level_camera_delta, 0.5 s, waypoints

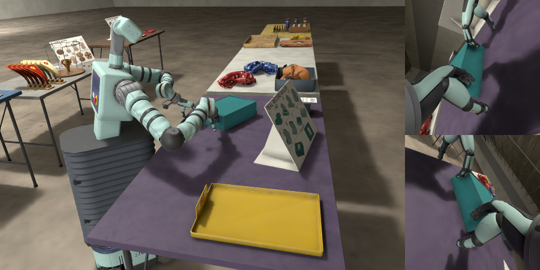R 25 652 1481, 19 96 19, 16 -22 96, 57, tips 13 5 105, 18 74 105, 3 74 105. L -101 650 1612, 19 96 19, -98 17 11, 57, tips 13 -4 105, 18 -74 105, 3 -74 106. Base. Camera 698, -3 43 90, 100 6 0

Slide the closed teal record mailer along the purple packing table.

R535502530505502496501t500500500i501500500m500500500 L534502528504497495501i500499501m500500499 B500500500
